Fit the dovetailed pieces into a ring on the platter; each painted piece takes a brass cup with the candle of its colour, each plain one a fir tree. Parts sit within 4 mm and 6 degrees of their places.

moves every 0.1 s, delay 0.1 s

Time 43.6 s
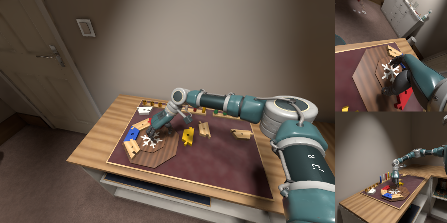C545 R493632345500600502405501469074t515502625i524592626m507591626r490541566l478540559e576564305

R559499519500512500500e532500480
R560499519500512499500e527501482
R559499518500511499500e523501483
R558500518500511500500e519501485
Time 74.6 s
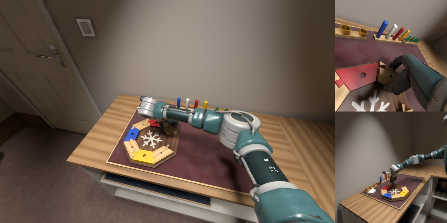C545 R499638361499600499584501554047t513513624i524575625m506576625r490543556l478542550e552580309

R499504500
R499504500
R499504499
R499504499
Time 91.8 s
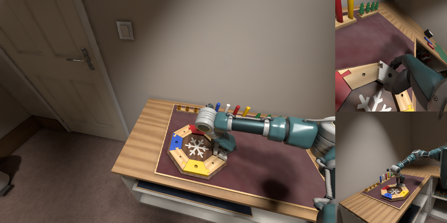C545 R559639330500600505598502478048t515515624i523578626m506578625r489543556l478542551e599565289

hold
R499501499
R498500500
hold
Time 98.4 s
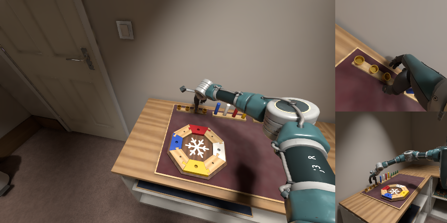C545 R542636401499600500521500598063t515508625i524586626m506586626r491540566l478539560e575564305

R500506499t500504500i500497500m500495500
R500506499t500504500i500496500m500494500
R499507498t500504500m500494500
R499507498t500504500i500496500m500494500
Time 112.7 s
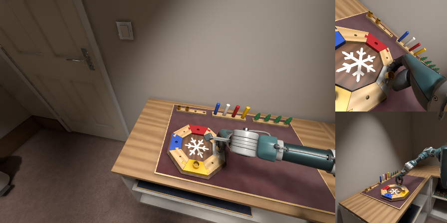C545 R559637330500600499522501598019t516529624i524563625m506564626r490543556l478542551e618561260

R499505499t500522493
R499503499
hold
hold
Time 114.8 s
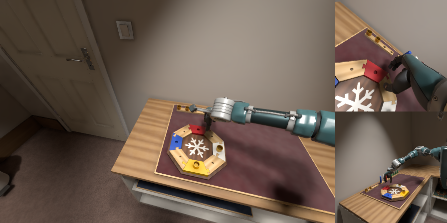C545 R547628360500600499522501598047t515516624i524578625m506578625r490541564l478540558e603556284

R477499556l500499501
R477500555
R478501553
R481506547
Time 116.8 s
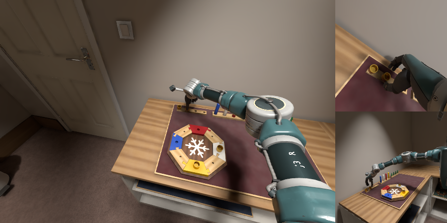C545 R529638404499600500522500598044t515517625i524577625m506577625r490540566l478539560e565566309

R499511498t500505500i500496500m500495500
R499508498t500504500i500496500m500495500
R499505498t500504500i500496500m500495500
R499502499t500504500i500496500m500495500
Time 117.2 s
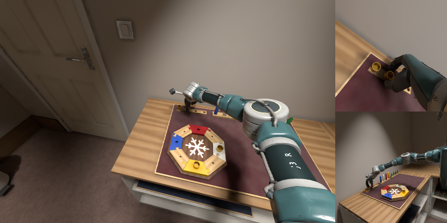C545 R529642403499600500522501598034t515522625i524572625m506571625r490540566l478539560e564569309

R499501499t500505500i500496500m500495500
Rt500505500i500496500m500495500
Rt500505500i500496500m500495500
Rt499500500i500496500m500501500
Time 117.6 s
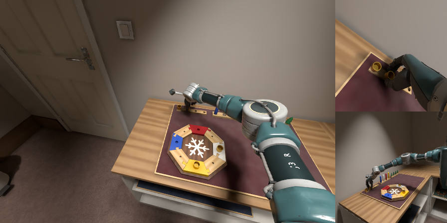C545 R529642403499600500522500598024t516527625i524567625m506566625r490540566l478539560e564569309

Ri500496500
Rt500506499i499499500m500496499
Rt501515496i499496498m500491497r500500498l500501498
Rt502519495i498493498m500490497r500500497l501500497
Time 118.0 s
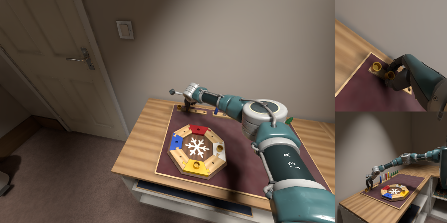C545 R529642403499600500522500598023t515527625i524564626m506566626r490540566l478539560e564569309

Rt501517495l501501497
R500498499r500500497l501501497
R500492498m499490496r500500497
R499484496l500500498
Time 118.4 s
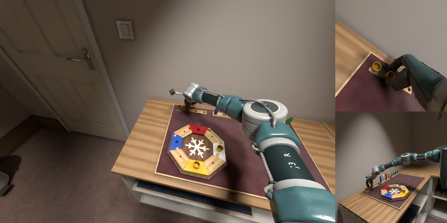C545 R529642403499600500522500598020t515529624i523564625m506565626r490540563l479540556e564569309

R496472488r500500497l500500498
R492465478e520477495
R487468463t500517495i499492497r500501497l500501498e526476491
R483478450t500519494i499491497m500489496l500501498e529480488
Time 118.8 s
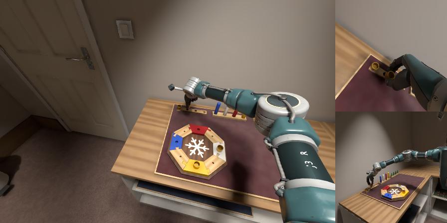C545 R527630397499600500522500598020t515530624i523564625m506565625r490540559l479540554e570562307

R481488442500500501500t501521493i499490497m500488495e525484488
R480497439t501522492m500487495r500501498l500501498
R480500438
R479500439r499501499
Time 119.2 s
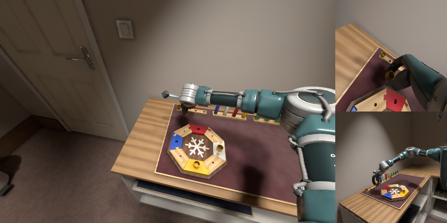C545 R520626373498600501522500598019t515530624i524563625m506565625r490542557l478542551e581555302

R480501441e507499496
R481502444e504497498
R484506452e501501500
R487512461499499500500e499507501
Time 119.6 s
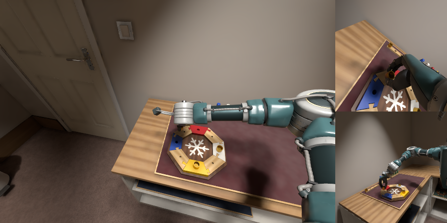C545 R512628350498600501522500598019t515530624i524563625m506565626r490542556l478542551e585555300

R490514474
R494513484499500500500
R497508492
R498505497
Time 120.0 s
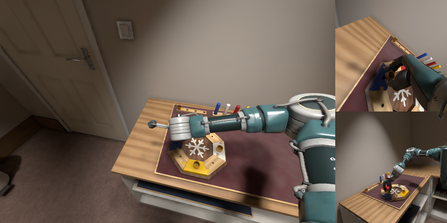C545 R509633340498600500521501598019t515530624i524563625m506566626r490542556l478542551e584558301

hold
hold
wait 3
R499500499
R498502499
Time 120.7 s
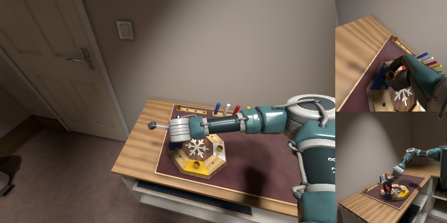C545 R509634340498600499521501598019t515530624i524563625m506566626r490542556l478542551e583559301

R497503499
R497503499
R498503499t500521493m500486494r500501500
R499504499
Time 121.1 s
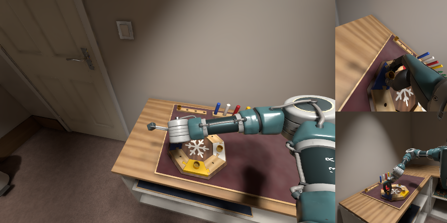C545 R509635340498600499521501598019t515530624i524563625m506566626r490542556l478542551e583560302

R499504499
R499504499
R499505499
R499505500
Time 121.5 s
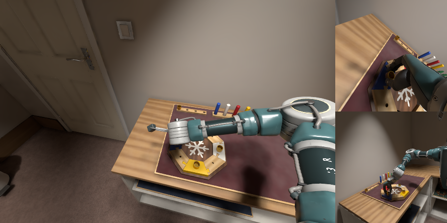C545 R509637340498600499521501598019t514530624i524562625m506565626r490543556l478542551e582561302

R499504499
hold
hold
hold
Rt501511497i499496499m500493497
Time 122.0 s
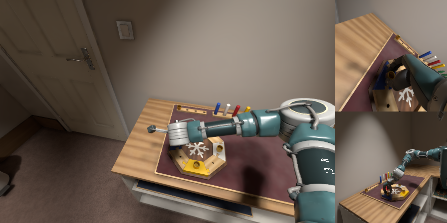C545 R508639340498600499521501598019t514530624i524562625m506565625r490543556l478542551e582563302

R500499499t500501500i500499500m500499500
Rt500499500i500501500m500501500
Rt500499500i500502500m500502500
Rt500499500i500502500m500502500
R499498500t500498500i500503500m500503500
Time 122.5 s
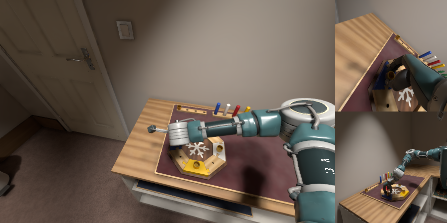C545 R509638340498600499521501598023t514527625i524564625m506568626r490543556l478542551e582562302

R499492500t500491500i500509500m500508500r500499502l500499503
R499485501t501488500i500512500m500510500r500498506
R500479508t501491500r500499505l501498506e502485500
R501477517r500499503l500499503
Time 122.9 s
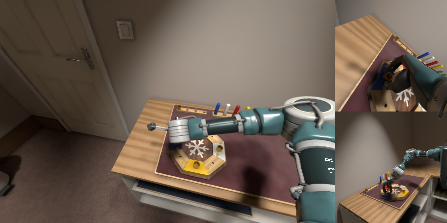C545 R509634340498600499521501598042t514518625i524574625m506576626r490541560l478541553e583561302

R503483533r500500502
R504491546r500500502l500500502
R505497555r500500502e489498506
R506499559r500500502e485498508
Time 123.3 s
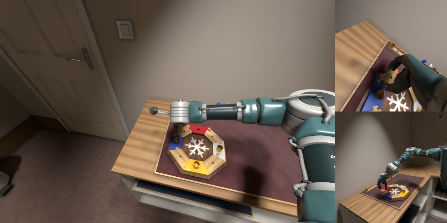C545 R510628356498600499521501598047t515516625i524577625m506578626r490541563l478540557e582556302

R507499561r500500502l501500502
R507499560r500500502
R507500559501500499500
R506501557r500499501l500499501e466509513
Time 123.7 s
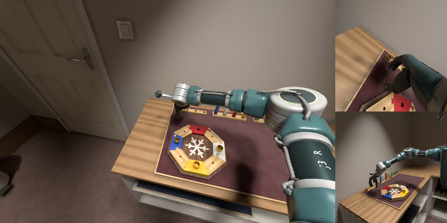C545 R513628379498600499521502598047t515516625i524577625m506578626r490541565l479540559e574557306

R505506551
R504512543
R503517530
R502515519
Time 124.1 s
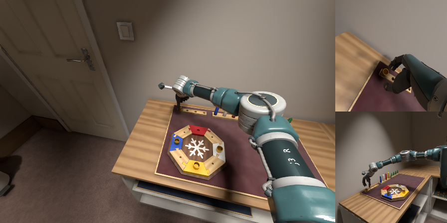C545 R516633402499600499521501598047t515516625i524577625m506578626r490540566l478539560e560564310

R500511509
R499508503
hold
hold
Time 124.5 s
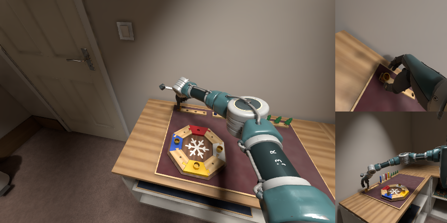C545 R516637406499600500521501598047t515516625i524577625m506578626r490540566l478539560e553569311

R499500498
hold
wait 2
R499504498t500503500i499497500m500496500
R499509498t500505500i499495500m500494500
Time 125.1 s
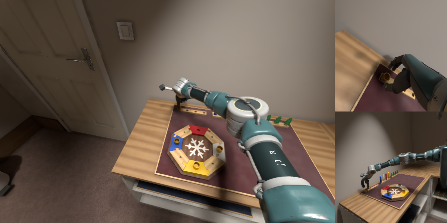C545 R516637406499600500521500598047t515516625i524577625m506578626r490540566l478539560e553569311

R499513498t500505500
R499512498t500505500i500495500m500494500
R499509498t500505500i500495500m500494500
R499505498t500505500i500495500m500494500
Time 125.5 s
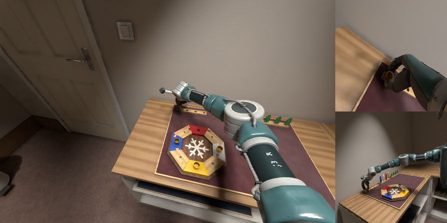C545 R516643406499600500521500598034t515522625i523571625m506571626r490540566l478539560e552572311

R500502499t500505500i500495500m500494500
R500500499t500505500i500495500m500494500
Rt500505500i500495500m500494500
Rt500501500i500495500m500499499
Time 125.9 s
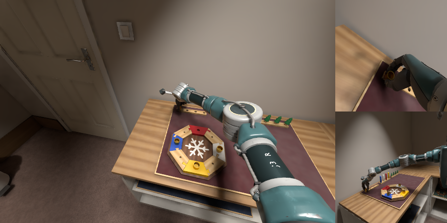C545 R516644406499600500521500598023t515527625i523566625m506565626r490540566l478539560e551573311

Rt500506498i500498499m500496498
R499500498t501515496i499495498m500492496r500500498l501501498
Rt502523492i499491496m499488495r500500497
Rt502523492i498489497m499487495l501501497
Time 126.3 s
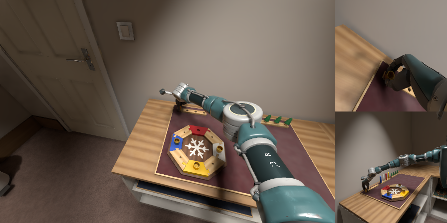C545 R516644406499600500521500598021t515528624i524564625m507565626r490540565l479539559e551573311

Rr500500497
Rt501518495i498492498m500488496r500500497l501500498
R499498499t501514496i499493498m500490496l500500498
R500492498r500500497l500500498
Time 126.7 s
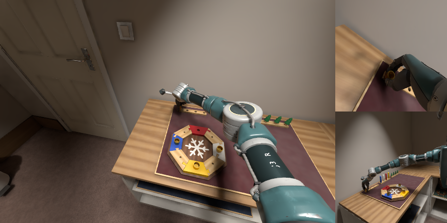C545 R516644406499600500521500598020t515529624i523564625m506565626r490540562l479540556e551573311

R500484496l500500498
R504472489r500501497l500501498
R508466479e532475497
R516468466500501500500t500517495m500490496r500501498l500501498
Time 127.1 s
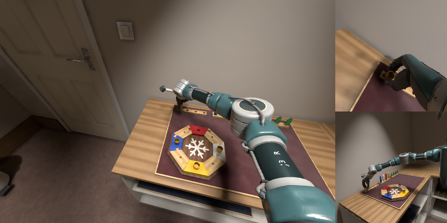C545 R518636403499600500521500598020t516529624i524564625m506564626r490541559l478540553e556569310

R521477454499501500500t500519494i499492497m500489496r500501498l500501498
R525488446t500521493i498490497m500488495
R526495444t501522493m500487495r500501499e552489474
R526499444498500500500r500502499
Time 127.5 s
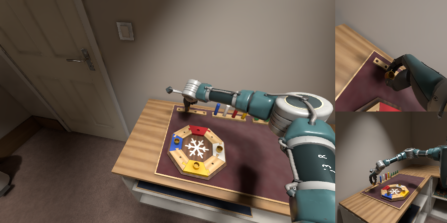C545 R525628387499600500522500598020t515529624i524563625m506564626r490541557l478542551e578560304

R524501447
R520506456
R515511465
R510513476499499501500
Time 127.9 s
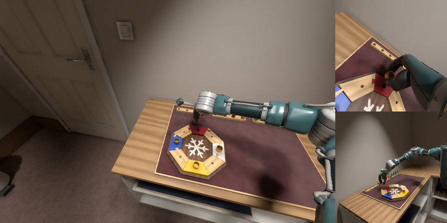C545 R536629365499600499522501597019t515529624i523563625m506564626r490543556l478542551e595558293

R506512485e508504492
R502509493499500500500e502501498
R499505497
R499502499
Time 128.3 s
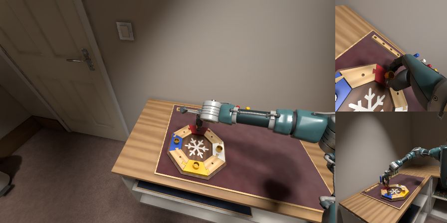C545 R539634360498600498522502598019t515529624i523563625m506564626r490543556l478542551e599560289

hold
hold
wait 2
R499500500
R500501500
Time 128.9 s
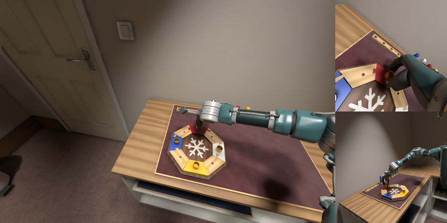C545 R539634360498600498522503598019t515529624i523563625m506564626r490543556l478542551e599560289

R500503500
R500503500
R500503500
R499503500
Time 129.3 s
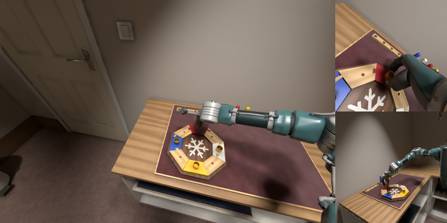C545 R539636360498600498522503598019t515529624i523563625m506564626r490543556l478542551e599560289

R499504499
R499505499
R500505499
R499505499
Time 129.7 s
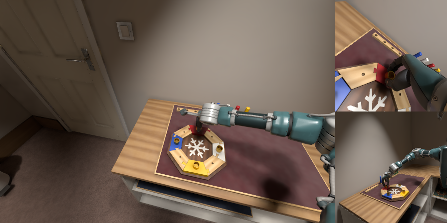C545 R539638360498600498522503598019t515529624i523563625m506564626r490543556l478542551e599561289

R499503499
hold
hold
Rt500517495i499493498m500490496
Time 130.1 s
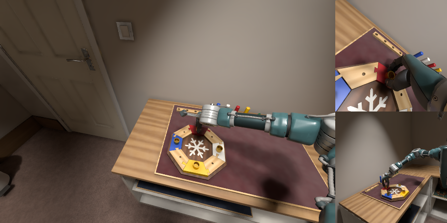C545 R539639360498600498522503598019t515529624i523563625m506564626r490543556l478542551e599562289

Rt500506499i500498500m500497499
Rt500499500i500501500m500501500
Rt500499500i500501500
Rt500499500i500502500m500502500
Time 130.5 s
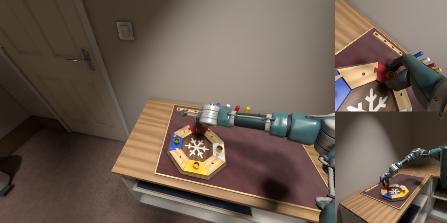C545 R539639360498600498522503598022t515527625i524564625m506565626r490543556l478542551e599562289

R499498499t500498500i500502500m500502500
R499492499t500495500i500506500m500507500r500499501l500499501
R499485499501500500500t500489500i500511500m500511500r500499502l500500503
R499478499t500491500i500510500m500510499r500498506l500499504
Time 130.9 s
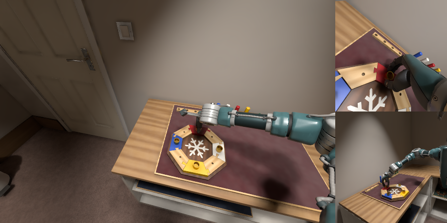C545 R539638360498600498522503598028t515525625i524567625m506568626r490543556l478542551e599562289

R499476499501500499500i500507500r500499504l501497504e503487498
R499482499r500499507l501498505
R499492499r500499505
hold
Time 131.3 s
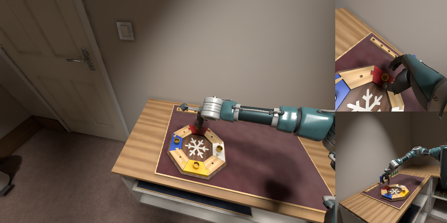C545 R539629360499600499522501598046t515516625i524577625m506578625r490541563l479539557e600558288

Rl500500502
R499500499501500500500
Rr500500501
hold
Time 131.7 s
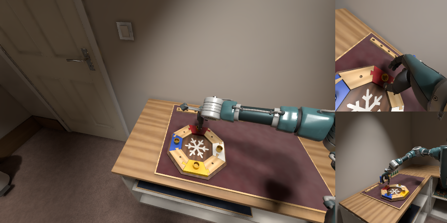C545 R539629360499600500522501598047t515516625i524577625m506578625r490540565l478539560e600557288

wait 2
B500497500
B498488500
B496476500
R501499499500500500500 B494465500
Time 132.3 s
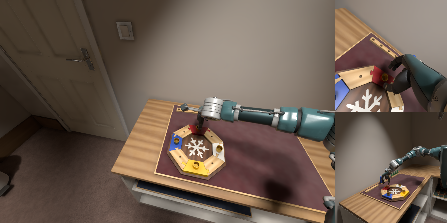C545 R540629360499600500522500598047t515516625i524577625m506578625r491540566l478539560e601558288

B493458499
B493456500
R499500499 B493459500
B495467500
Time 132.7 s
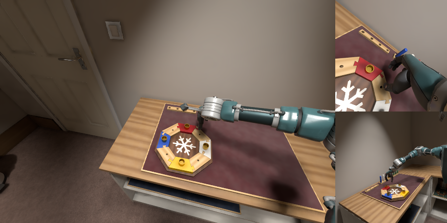C545 R540629360499600500522501598047t515516625i524577625m506578625r491540566l478539560e600558288

B496478500
B499490500
hold
hold
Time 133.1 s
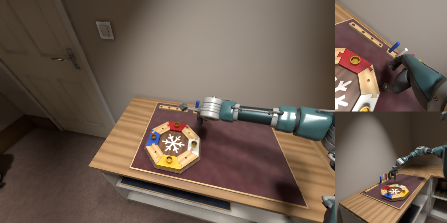C545 R538630360499600500522501598047t515516625i524577625m506578625r491540566l478539560e598558289

hold
hold
hold
hold
